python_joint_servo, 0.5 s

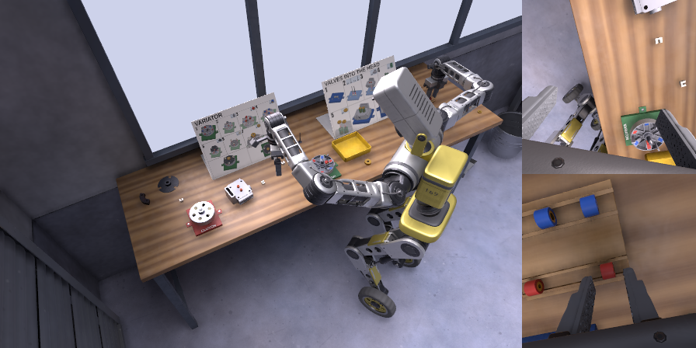R joints 89 113 -95 78 -88 84 -5, 176 -684 37, 0 0 -100, -50 -87 0, 33. L joints 132 46 -113 77 -64 104 -114, 471 308 285, 0 0 -100, 61 -80 0, 110. Torso joints 342. Base. Camera -127 1060 1371, 44 -47 -77, -80 -59 -9
right.servo_j([1.556, 1.968, -1.666, 1.360, -1.543, 1.469, -0.086])
right.gripper.move(0.033)
left.servo_j([2.297, 0.806, -1.977, 1.350, -1.126, 1.817, -1.994])
left.gripper.move(0.110)
torso.move(0.342)
base.move(0.000, 0.000, 0.000)

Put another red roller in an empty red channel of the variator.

right.servo_j([1.552, 1.965, -1.691, 1.358, -1.536, 1.442, -0.090])
